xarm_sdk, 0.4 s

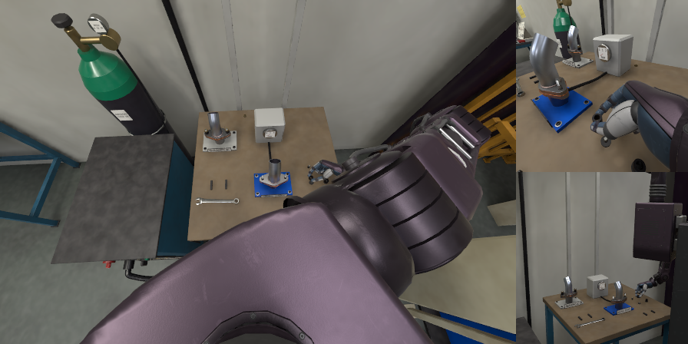R 228 -361 56, 9 70 -70, 99 -12 1, 3, tips 12 28 105, 14 50 106, 5 38 53, -8 34 48, -18 34 44. Base. Head -32 66. Camera 100 -36 735, 35 -21 -91, -53 -85 0
arm.set_servo_cartesian([227.5, -360.7, 56.2, 179.6, -45.2, 83.5])
arm.set_gripper_position(34)
arm.move_thumb(12.1, 28.3, 104.6)
arm.move_index(14.2, 50.4, 105.8)
arm.move_middle(5.5, 37.9, 52.7)
arm.move_ring(-8.1, 34.1, 48.0)
arm.move_little(-17.9, 33.7, 43.7)
base.move(0.0, 0.0, 0.0)
head.move(-32.1, 65.9)

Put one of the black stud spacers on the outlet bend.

arm.set_servo_cartesian([255.6, -309.5, 112.4, 179.8, -45.2, 74.4])
arm.set_gripper_position(0)
arm.move_thumb(15.1, 41.3, 100.6)
arm.move_index(15.4, 37.3, 101.6)
arm.move_middle(5.5, 37.9, 52.6)
arm.move_ring(-8.2, 34.2, 47.8)
arm.move_little(-17.9, 34.7, 42.7)
base.move(0.0, 0.1, 0.0)
head.move(-32.0, 65.9)
